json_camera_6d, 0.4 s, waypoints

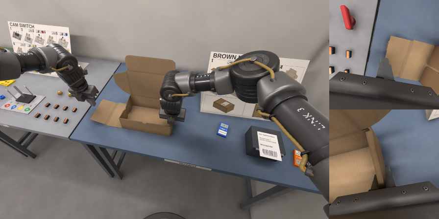R 40 57 768, 6 42 91, 98 15 -13, 9. L -360 -31 787, 4 54 84, 98 14 -13, 0. Base. Head 2 50. Camera 1464, 0 -65 -76
{"right": {"position": [0.040, 0.057, 0.768], "rotation": [0.192, -0.896, 0.401, 0.980, 0.152, -0.130], "gripper": 0.009}, "left": {"position": [-0.360, -0.031, 0.787], "rotation": [0.187, -0.833, 0.521, 0.982, 0.136, -0.135], "gripper": 0.000}, "base": [0.000, 0.000, 0.000], "head": [0.027, 0.869]}

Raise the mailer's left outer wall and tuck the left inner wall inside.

{"right": {"position": [0.040, 0.061, 0.774], "rotation": [0.193, -0.896, 0.400, 0.980, 0.152, -0.131], "gripper": 0.007}, "left": {"position": [-0.375, -0.010, 0.817], "rotation": [0.186, -0.833, 0.522, 0.982, 0.133, -0.136], "gripper": 0.000}, "base": [0.000, 0.000, -0.001], "head": [0.028, 0.869]}
